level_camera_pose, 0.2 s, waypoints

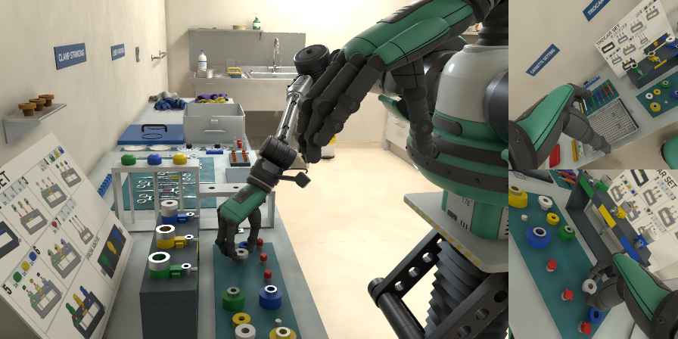R -20 449 791, 0 100 0, -81 0 -59, 26, tips 15 24 125, 24 65 126, 7 64 125, -10 40 66, -21 39 60. L 111 104 392, 0 100 0, 99 0 11, 96, tips 15 12 123, 21 -106 124, 4 -106 125, -13 -107 122, -28 -104 102. Base. Camera 483, 1 32 95, 100 -2 0
R495612448500600500419500441026t500500500i500500500m500500500r500500500l500500500 L528526348500600500599500511096t500500500i500500500m500500500r500500500l500500500 B500500500

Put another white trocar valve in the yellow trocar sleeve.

R495612448500600500419500441009t501511498i500494499m499499499r500500497l501500498
